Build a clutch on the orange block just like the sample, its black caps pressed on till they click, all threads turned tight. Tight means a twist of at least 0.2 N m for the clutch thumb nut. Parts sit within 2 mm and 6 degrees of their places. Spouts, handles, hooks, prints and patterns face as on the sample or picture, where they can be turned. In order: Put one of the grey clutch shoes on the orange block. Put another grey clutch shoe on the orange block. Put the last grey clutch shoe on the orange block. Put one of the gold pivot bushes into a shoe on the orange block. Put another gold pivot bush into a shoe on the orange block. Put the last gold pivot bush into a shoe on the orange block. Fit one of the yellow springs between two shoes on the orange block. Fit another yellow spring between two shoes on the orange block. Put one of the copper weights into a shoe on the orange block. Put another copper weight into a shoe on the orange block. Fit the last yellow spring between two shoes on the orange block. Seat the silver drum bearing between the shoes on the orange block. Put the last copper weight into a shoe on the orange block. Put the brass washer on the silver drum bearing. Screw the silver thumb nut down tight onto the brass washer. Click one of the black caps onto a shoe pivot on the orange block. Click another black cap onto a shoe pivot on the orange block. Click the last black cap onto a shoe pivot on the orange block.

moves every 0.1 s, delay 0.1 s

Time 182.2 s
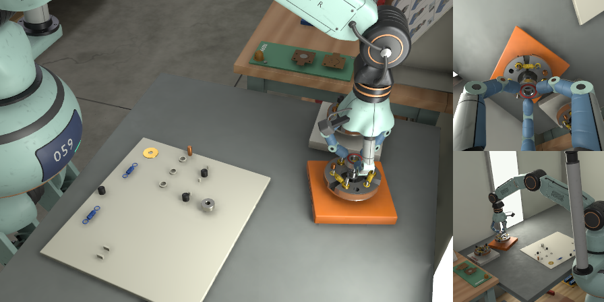C542 R563659420500600500496500600028t500477632i519511632m481510633e484561433

hold
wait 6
R501499500
hold
hold
hold
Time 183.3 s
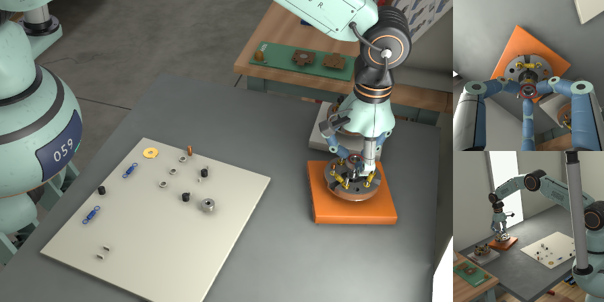C542 R563658420501600500496500600028t500477632i519511632m481510633e484561433

R501502500
R502504500
R502508500
R501511501
R500509500499500500500
R500505500
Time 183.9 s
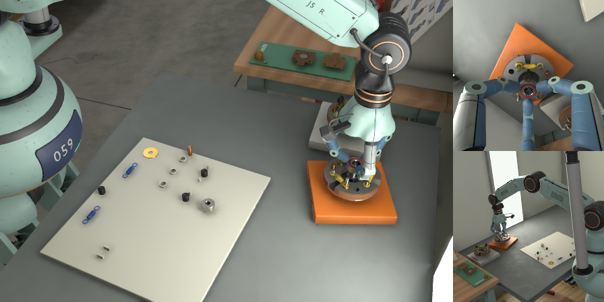C542 R564662420500600500496500600028t500477632i519511632m481510633e485564433

R500503500
R500503500t500505497i497495498
R500503500
R499504500
R499505500i495496497m506497496
